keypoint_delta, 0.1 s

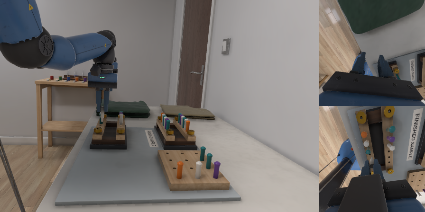R -188 165 793, 0 100 0, 99 0 15, 14. L -242 128 1071, 0 100 0, 93 0 -37, 38. Base. Camera 1067, 1 18 98, 100 -7 0

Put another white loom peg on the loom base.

R494501505512500503486501499 L500500500 B500500500
